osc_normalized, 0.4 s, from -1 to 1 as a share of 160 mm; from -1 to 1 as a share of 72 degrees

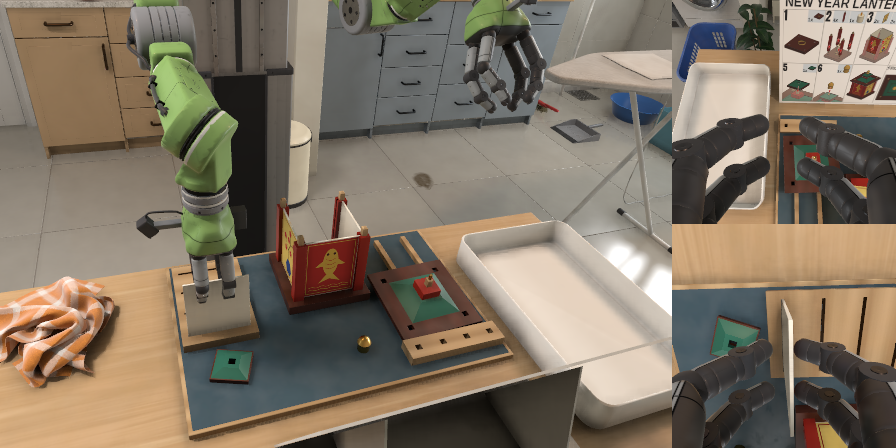R 601 -172 126, 0 0 -100, -100 0 0, 15, tips 18 -16 147, 18 15 146, -18 16 146, -18 -15 146. L 591 280 391, 65 0 -76, -1 -100 0, 22, tips 18 18 146, 18 -19 146, -18 -19 146, -18 19 146. Base. Camera 1200 -234 679, -75 31 -59, 33 94 8

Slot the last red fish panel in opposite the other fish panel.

[0.000, 0.000, 0.000, 0.000, 0.000, 0.000, 0.94, 0.000, 0.042, 0.000, 0.000, -0.036, 0.004, 0.000, -0.040, 0.004, 0.000, 0.035, 0.004, 0.000, 0.000, 0.000, 0.000, 0.000, 0.000, 0.66, 0.000, 0.000, 0.000, 0.000, 0.000, 0.000, 0.000, 0.000, 0.000, 0.000, 0.000, 0.000, 0.000, 0.000, 0.000]
